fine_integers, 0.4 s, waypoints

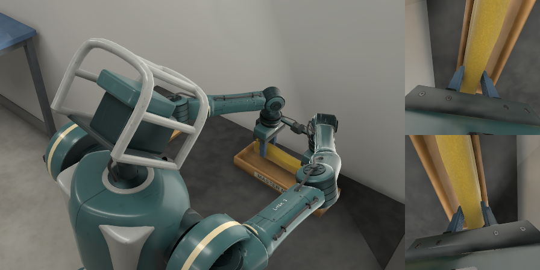R 633 -96 70, 5 0 -100, 100 4 5, 37. L 625 81 72, 4 1 -100, -100 -4 -5, 37. Base. Camera -311 -545 1050, 55 54 -64, 71 -71 1
63276,-9649,7045,21490,22457,536,3695,62520,8139,7154,-22357,21526,-400,3707,0,0,0

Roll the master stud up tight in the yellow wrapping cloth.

62759,-9763,7882,21505,22408,547,39,62010,8168,7947,-22289,21582,-411,0,-6,-5,-2
